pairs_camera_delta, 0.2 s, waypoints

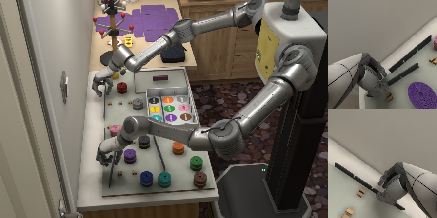R -299 -79 1978, -1 78 62, -99 6 -8, 19, tips 16 33 134, 26 68 135, 7 68 135, -11 43 72. L -211 212 1587, 0 78 62, 100 1 -1, 18, tips 16 -33 134, 25 -68 135, 6 -68 135, -11 -44 72. Base. Camera 1217, 0 -78 -62

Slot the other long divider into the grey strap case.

R: position x=+0 y=+7 z=+5 rotation rx=+0.2 ry=+0.2 rz=+0.1 grip=-5 thumb thumb_x=+0 thumb_y=+3 thumb_z=+0 index index_x=+0 index_y=-4 index_z=+0 middle middle_x=+0 middle_y=-3 middle_z=+0 ring ring_x=+0 ring_y=+0 ring_z=+1 | L: grip=+1 thumb thumb_x=+0 thumb_y=+0 thumb_z=+0 index index_x=+0 index_y=-1 index_z=+0 middle middle_x=+0 middle_y=+0 middle_z=+0 ring ring_x=+0 ring_y=+0 ring_z=+0 | base forward=+0 left=+0 turn_left=+0.0
